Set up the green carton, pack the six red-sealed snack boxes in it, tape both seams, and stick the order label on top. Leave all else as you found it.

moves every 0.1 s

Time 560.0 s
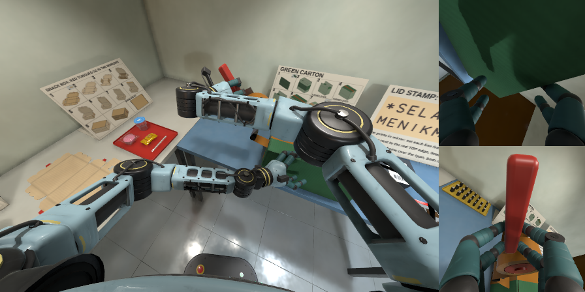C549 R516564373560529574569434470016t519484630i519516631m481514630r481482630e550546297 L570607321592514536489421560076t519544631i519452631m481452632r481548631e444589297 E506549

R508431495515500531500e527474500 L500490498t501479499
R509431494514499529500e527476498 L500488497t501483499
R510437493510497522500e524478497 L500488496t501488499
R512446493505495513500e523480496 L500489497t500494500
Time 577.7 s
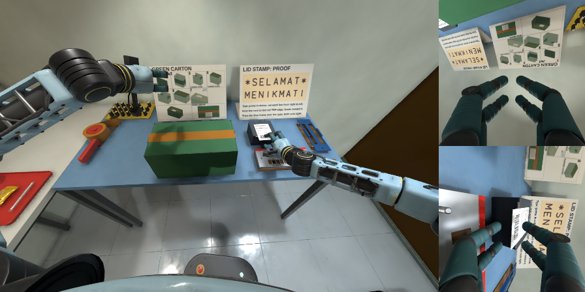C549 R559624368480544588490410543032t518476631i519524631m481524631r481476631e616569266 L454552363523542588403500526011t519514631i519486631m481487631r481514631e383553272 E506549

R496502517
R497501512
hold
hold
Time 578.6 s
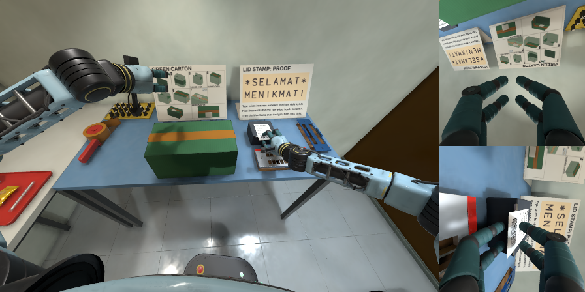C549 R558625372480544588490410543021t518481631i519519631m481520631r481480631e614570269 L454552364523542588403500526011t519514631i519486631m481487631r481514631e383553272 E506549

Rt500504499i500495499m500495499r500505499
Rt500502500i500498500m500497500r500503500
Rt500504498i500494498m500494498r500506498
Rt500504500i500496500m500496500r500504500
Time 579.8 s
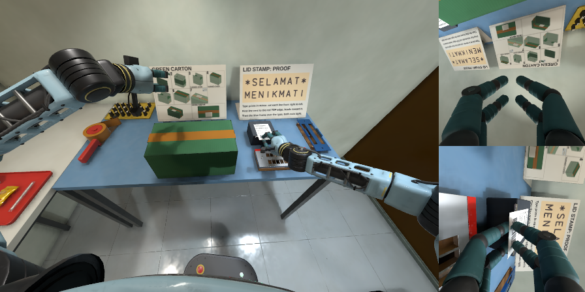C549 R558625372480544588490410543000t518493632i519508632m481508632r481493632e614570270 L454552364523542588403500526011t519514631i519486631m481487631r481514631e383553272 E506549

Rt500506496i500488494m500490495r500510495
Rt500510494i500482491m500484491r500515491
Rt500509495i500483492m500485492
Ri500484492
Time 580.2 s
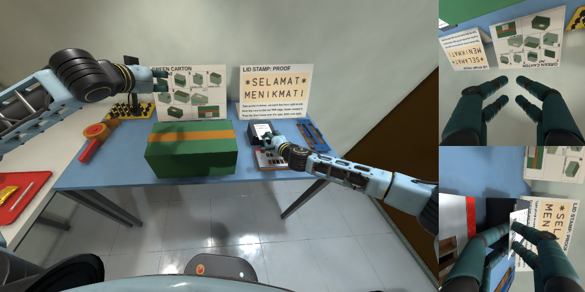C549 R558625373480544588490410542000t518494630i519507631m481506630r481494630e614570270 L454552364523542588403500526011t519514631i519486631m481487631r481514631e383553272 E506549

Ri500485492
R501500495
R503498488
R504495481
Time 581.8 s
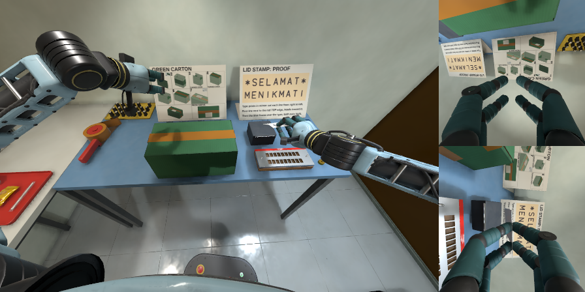C549 R559587354473539588490408537000t518495630i519506630m481506630r481495630e626555251 L451554360520558579402510518011t519514631i519486631m481487631r481514631e384552273 E506549

R461453525515481508500e492496522 L492505489483496495500
R453458528517477509500 L492505489482496495500
R447461526517474509500 L490505489482497494500
R443464520517472508500 L490506488481497494500
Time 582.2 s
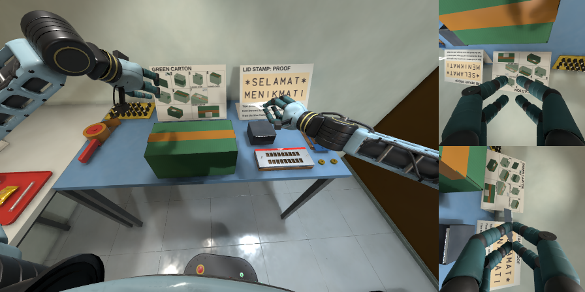C549 R543572363449519584492402518000t518495630i519506630m481506630r481495630e623554259 L448556356521571567402519511011t519514631i519486631m481487631r481514631e384551274 E506549

R440466513516470506500 L489506486480498493500
R439471506514468505500 L489506486480498492500
R439476499511466503500 L488506486480499492500
R440484493509465500500 L488507486479500491500
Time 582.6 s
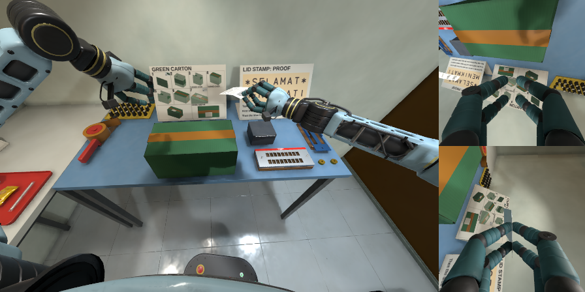C549 R522563365421505562494400501000t518495630i519506630m481506630r481495630e616554271 L444558351527582550405529503011t519514631i519486631m481487631r481514631e384550274 E506549

R442492487506464497500 L488508486479502490500
R446500482504464494500 L488508485480503489500
R451507478501464491500 L488508485481504489500
R457514475499466488500 L488508485481504489500
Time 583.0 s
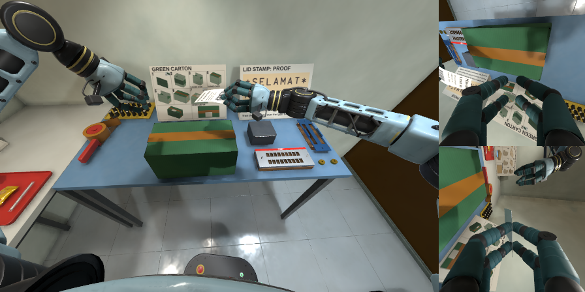C549 R504563358404509526489401493000t518495630i519506630m481506630r481495630e605548282 L441561346539587529409541498011t519514631i519486631m481487631r481514631e384551273 E506549

R464519473496467485500 L488508486482505488500
R470525472494469483500 L488508486483506487500
R476528471493470481500m500485492 L488508486484506486500
R483525476493476483500 L491506488487505489500
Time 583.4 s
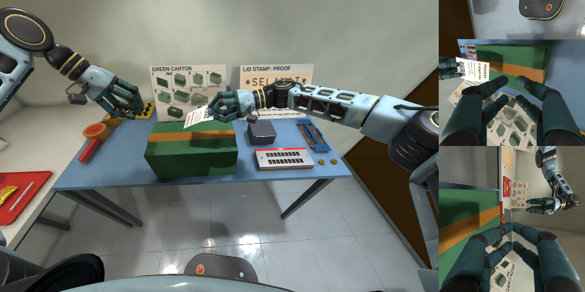C549 R494572348404527490473404493000t518495630i519506630m481506630r481495630e591543290 L437564341554584510416554495011t519514631i519486631m481487631r481514631e383552272 E506549

R491516484496485488500 L495503492492504493500
R497507492498493494500 L499501495
hold
hold
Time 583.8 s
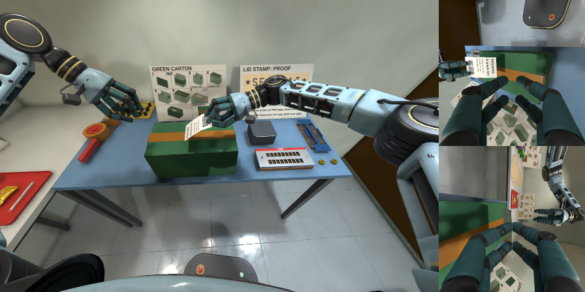C549 R493575345408534480467406493000t518495630i519506630m481506630r481495630e585541293 L436565340557582504418558494011t519514631i519486631m481487631r481514631e383553272 E506549

hold
L500499499
hold
hold
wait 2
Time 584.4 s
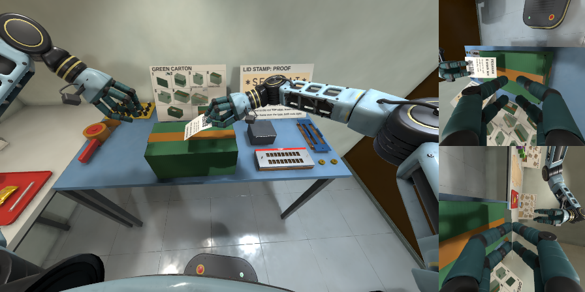C549 R493575346408534480466406493000t518495630i519506630m481506630r481495630e585541293 L436565340557582504418557494011t519514631i519486631m481487631r481514631e383553272 E506549

R494511498500500501500 L515511500e501500502
R486523497500500502500 L529523501
R481532497 L540532501
R482533497 L542533501
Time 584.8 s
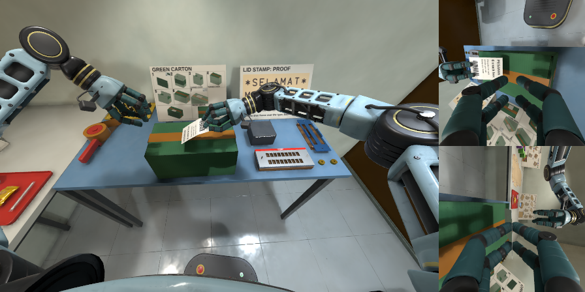C549 R489581345408533480468406493000t518495630i519506630m481506630r481495630e582545294 L443571341557582504418557494011t519514631i519486631m481487631r481514631e384554273 E506549

R487528498500501498500 L540531501
R491524498501501495500 L537527500
R496519498501501491500 L534523500
R499516498501500489500 L532520499
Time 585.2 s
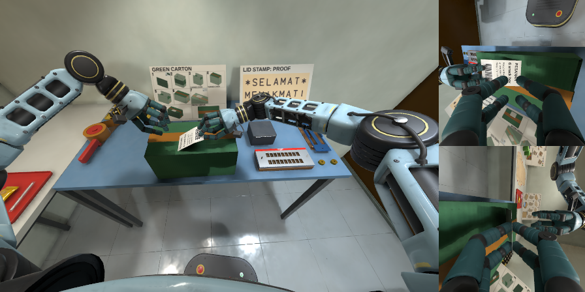C549 R485590345409537480464407493000t518495630i519506630m481506630r481495630e579549295 L455581341557582504418557494011t519514631i519486631m481487631r481514631e386558276 E506549

R502512499501500487500 L529518500
R502511499501500486500 L528518500
R502509499501500485500 L526517500
R501508499501500484500 L525517500
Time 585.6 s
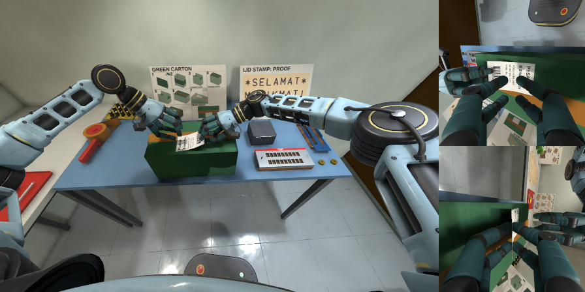C549 R486595345416550481451414492000t518495630i519506630m481506630r481495630e576545296 L464587342557582504418557494011t519514631i519486631m481487631r481514631e389560280 E506549

R501506498501500485500 L523516500
R501505498501500487500 L521517500
R501503498501500491500 L517518500
L513518499
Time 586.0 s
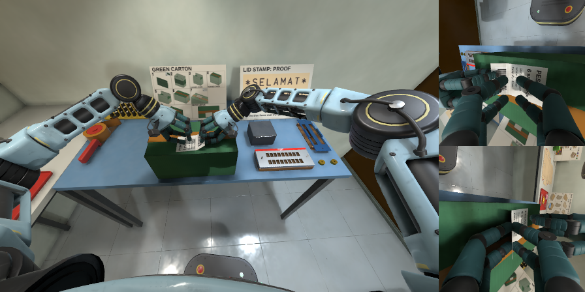C549 R486597345424562481438422491000t518495630i519506630m481506630r481495630e572540296 L471593342557582504418557494011t519514631i519486631m481487631r481514631e392563282 E506549

L509518499
L505516498e501504500
L503512498e500501500
L500506498
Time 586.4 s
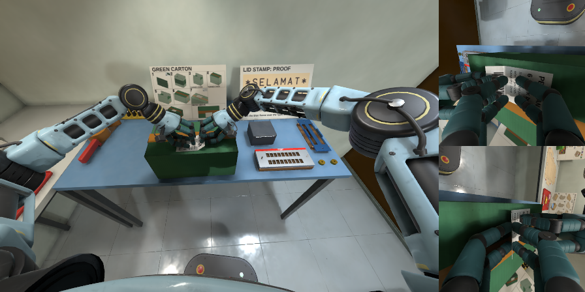C549 R486597345425564481437423490000t518495630i519506630m481506630r481494630e571539296 L473598342557582504418558494010t519512630i519486631m481487631r481511630e392564283 E506549

L496503498r500503501
L492502498t500503502
L487501498t500505502r500506502
L484501497t500506503
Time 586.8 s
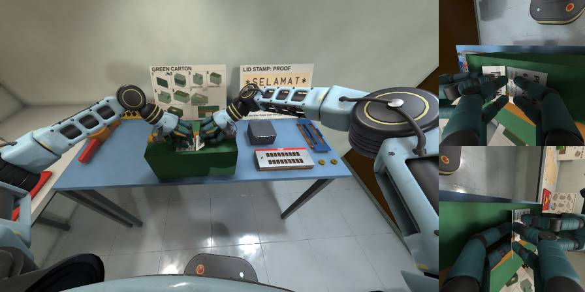C549 R486597345425564481437423491000t518495630i519506630m481506630r481494630e571539296 L471598342558582504419558494007t519510630i519486631m481487631r481510630e391564281 E506549

Ri500486494m500485492 L483501497r500507502
L484501497t500507503r500508503
L489501498t500508503r500508503
Lt500509503r500509503
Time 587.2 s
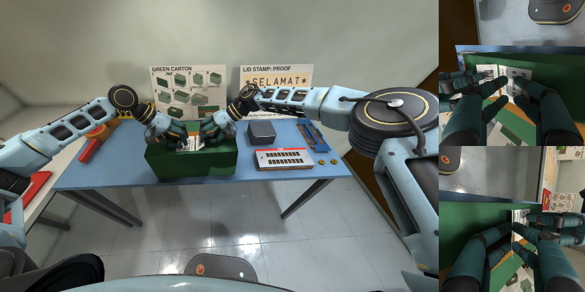C549 R486597345425564481437423491000t518494630i519506630m481505630r481494630e571539296 L466598342558582504419558494008t519510630i519486631m481487631r481511630e389563278 E506549

Lt499509503r500509503
Lt499510502r500510502
Lr500510503
Lt500511502r500510503
R501498498500500499500t500504498i500493497m500493496r500507497 Lr500510503
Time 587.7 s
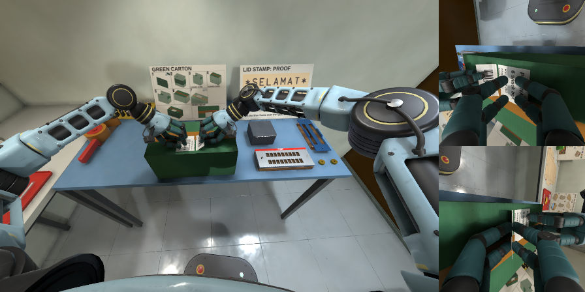C549 R486597345425564481437423491000t518494630i519506631m481505630r481494630e571539296 L466598342558582504419558494010t518512630i519486631m481487631r481512630e388563278 E506549

R501497499501500497500t500500499i500500499m500501500r500501500 Lt500511503r500511503
R500496498501500495500t500498500i500502500m500502500r500498500
R500496498501500494500t500496500i500504500m500504500r500496500 Lr500511503
R500496499500500492500t500499500i500502500m500501500r500498500
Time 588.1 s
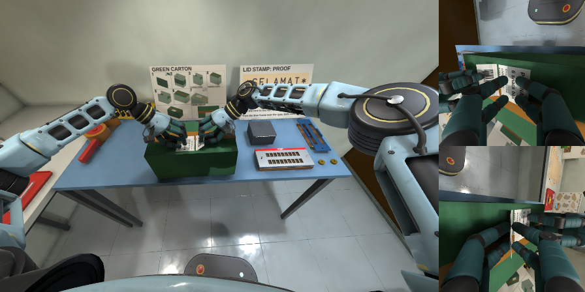C549 R485597345429568482433427490001t518491630i519508630m481508630r481491631e569537296 L465598342558582504419558494010t518513630i519486631m481487631r481513631e388563279 E506549

R500497499501500488500t500498500i500503500m500503500r500498499 Lt500511503r500511503
R500498499501500484500t500499500i500502500r500498499
R500498499502500481500t500498499i500502500r500498499 Lr500512503
R501498499501500480500i500502500r500498499e473489497 Lt501511503
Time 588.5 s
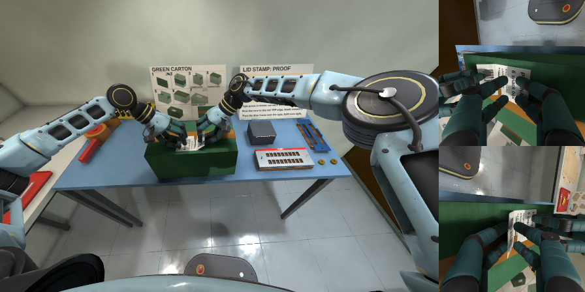C549 R485597345442580482421440489006t518488630i519510630m481510630r481488631e563533295 L466598342558582504419558494010t518513631i519486631m481487631r481513631e388563279 E506549

R501498499501500480500m500501500
R502498499501500480500t500498500i500503501m500502501r500498500e474498498
R502498499502500480500t501498500m500503500r500497500e474501498 Lr500512503
R503498499502501483500t501497501m500503501r500496501 Lt500512504
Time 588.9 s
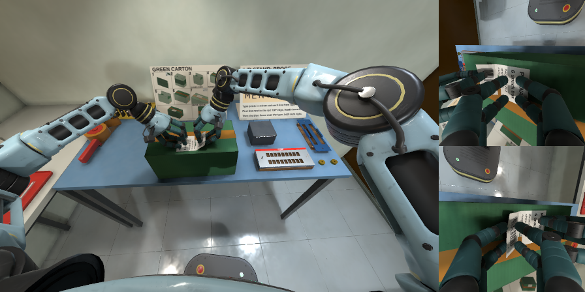C549 R486597345461591484409459488010t518486630i519513631m481512630r481487630e555531295 L466598342558581504419558494011t519513631i519486631m481487631r481513631e389563279 E506549

R504498499t501497501i500502500e488504501
R505498499t500499501m500502501r500496501e497504502 Lr500512503
R505499499500500499500r500498500e503506503
R503500500r500500501e503506502
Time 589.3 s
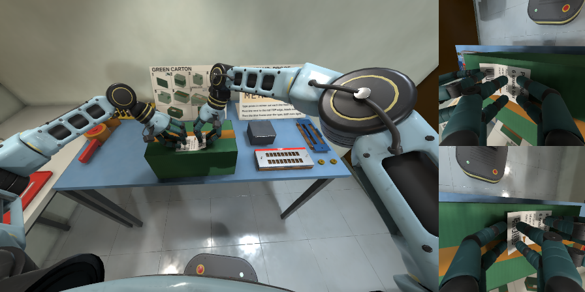C549 R487596345467593485407465488014t519485631i519514631m481514631r481484631e552532295 L465597342558582504418558495012t519514632i519486631m481487631r481515631e388563279 E506549

R503500500m500501500r500501500
Lt500511502
R503500499 Lr500510503
R503500499
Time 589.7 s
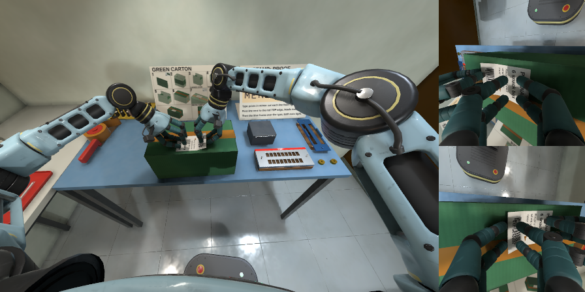C549 R487596345467593485407465488014t519485631i519514631m481515631r481485631e553532295 L465597342558582505419558494012t519515631i519486631m481487631r481515631e388563279 E506549

Lt500510502r500509503
hold
hold
R511495501499500506500t500497500i500503500m500503500r500497500 L504505499
R522490501499500513500t500495500i500506500m500506500r500495500 L509505499
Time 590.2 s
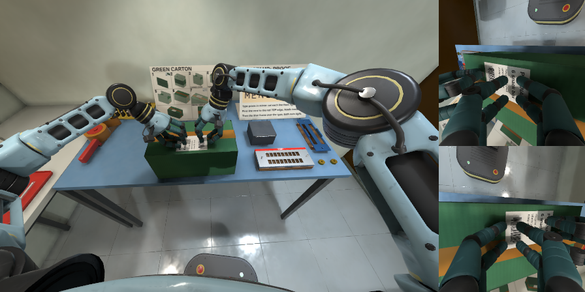C549 R488596345466593484407464488014t519485631i519515631m481515631r481485631e555532295 L465597342558582505419558494012t519514631i519486631m481487631r481514631e389563279 E506549

R532485502499500519500r500495500 L515505500
R537483501499500521500t500496500i500505500m500505500r500495500 L521505500r500509502
R541481502499500520500t500490500i500511500m500511500r500489500 L526506501t500507502
R542480502498500519500t500495500i500505500m500505500r500495500 L528507501r500507502
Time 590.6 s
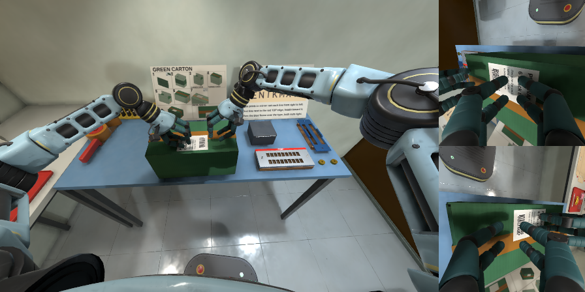C549 R499591346447583484417445489028t519478632i519522631m481522631r481478631e573532295 L470597343557582504418557494014t519517631i519486631m481487631r481516632e391564282 E506549

R542478502498499517500t500485500i500515500m500515500r500485500 L529507501t500504501i500501500m500501500r500502501
R541478502498499516500t500496500i500504500m500504500r500496500 L531506501t500496499i500506498m500506498r500493498
R539479502499499514500t500486500i500515500m500515500r500485500 L532506501t500493498i500511496m500511496r500488496
R537480502499500512500t500497500i500504500m500504500r500496500 L532505501t500493498r500489496
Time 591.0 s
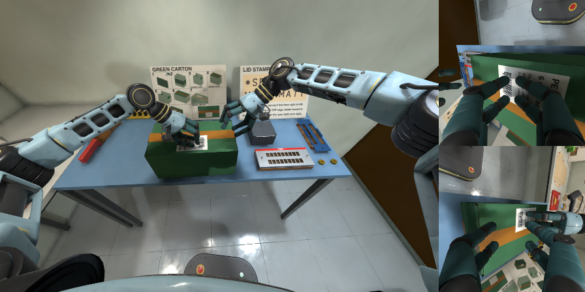C549 R512584347433572482429431490048t519467632i519532631m481532632r481468631e587534291 L479598343557582504418557494004t519511630i519491630m481491630r481510630e396565287 E506549

R535480501499500510500t500486500i500515500m500515500r500485500 L530502500i500505498m500505498r500494498
R531481500499500508500t500478499i500523499m500523499r500477499 L527499499t500506503i500492503m500492503r500507502
R521487499t500478499i500523499m500523499r500477499 L519499499t500507503r500507502
R511493499500500503500t500485499i500517499 Lm500493502e506499505
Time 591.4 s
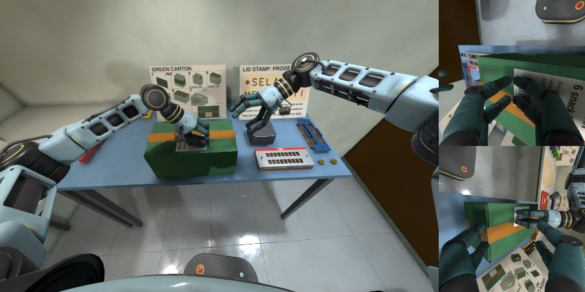C549 R521577348426565482436424491091t519446632i519552632m481553632r481448632e594536288 L488598344557582504418557494004t519510630i519490630m481490630r481510630e400566291 E506549

Lt500506503
Rm500503500r500497500 Lt500506502r500504501
Ri500501500 Lt500506502r500504502
Lt500507502
Lr500505502
Lt500507502
Lt500507502r500505502
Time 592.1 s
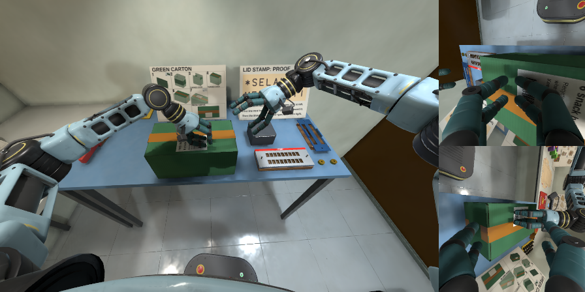C549 R522577348425564482437423490104t519440631i519560631m481560631r481440631e594536288 L488598344557582504418558494010t519512630i519486631m481486631r481512631e401566291 E506549

hold
R500501500 Lt500508503r500506502
hold
Lt500508503
Lr500506502
Lt500509503
Lr500507502
hold
L496494499t500510502i500499500m500499500r500508502
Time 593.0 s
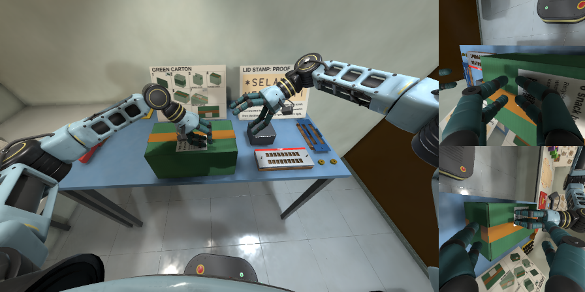C549 R522577348425564482437423490104t519440631i519560631m481560631r481440631e594536288 L488598344557582504418558494010t519513631i519486631m481486631r481513631e401566291 E506549

R501499500 L488476498t499511502
R502496499 L474462498t500520501i500490500m500490500r500518501
R503492498 L459457496t500511499r500510499
R504489497 L448462494500500500500t500505499i500489500m500489500
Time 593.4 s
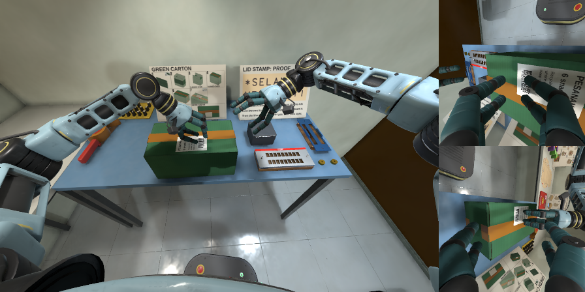C549 R523576348425564482437423491104t519440631i519560631m481560631r481440631e594536287 L482589343557582504418557494033t518530633i519480631m481480631r481526632e397562288 E506549

R505488498 L441467494t500504499i500487500m500487500r500507499
R506488499 L439470495t500506499i500487500m500487500r500508499
R506488500 L438471496t500512500i500483500m500484500r500514500e477485474
R506488500 L438471495t500507500i500490500m500490500r500508500
